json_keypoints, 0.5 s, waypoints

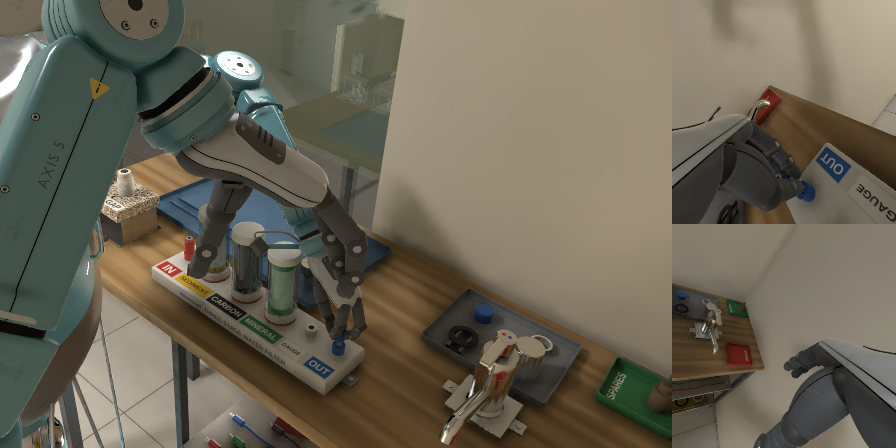R 417 -302 466, 0 0 -100, 100 -1 0, 96, tips 15 -12 123, 21 106 124, 4 106 125. L 521 54 82, 9 0 -100, -64 76 -6, 3, tips 16 -35 124, 23 -47 124, 4 -60 125. Base. Camera 425 -706 771, 8 84 -53, 99 -3 10
{"right": {"points": [417.3, -301.7, 586.2, 359.5, -301.4, 466.1, 475.5, -302.3, 466.3], "thumb": [15.0, -12.0, 123.1], "index": [21.2, 105.6, 124.2], "middle": [4.0, 106.3, 125.3]}, "left": {"points": [510.1, 54.6, 201.1, 514.1, 63.0, 80.9, 528.8, 45.4, 82.3], "thumb": [15.9, -35.3, 123.8], "index": [22.6, -47.0, 123.6], "middle": [3.9, -59.6, 125.4]}, "base": [0.0, 0.0, 0.000]}

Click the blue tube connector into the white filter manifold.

{"right": {"points": [416.8, -301.9, 585.6, 359.0, -301.5, 465.5, 475.0, -302.5, 465.6]}, "left": {"points": [510.4, 54.4, 197.1, 515.0, 61.8, 77.0, 527.9, 46.6, 78.2], "thumb": [14.2, -58.2, 114.0], "index": [20.5, -39.1, 119.9], "middle": [4.6, -40.9, 115.2]}, "base": [0.2, -0.4, 0.000]}
